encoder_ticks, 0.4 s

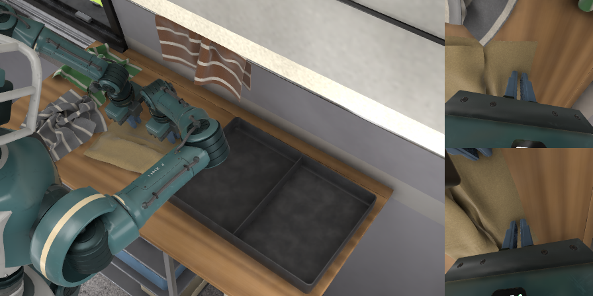R joints 93 9 -114 79 86 -63 -17, 527 -12 16, 21 0 -98, 98 -1 21, 8. L joints 99 25 -122 95 83 -57 -18, 505 111 16, 21 0 -98, 98 -1 21, 8. Torso joints 379. Base. Camera -255 -763 1290, 51 38 -78, 60 -80 0
3107,2153,746,2946,3023,1332,1859,8,3174,2335,663,3132,2993,1394,1848,8,379,0,0,2048

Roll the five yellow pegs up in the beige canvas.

3102,2153,747,2931,3026,1333,1846,9,3165,2323,670,3100,3005,1393,1826,9,379,0,0,2048
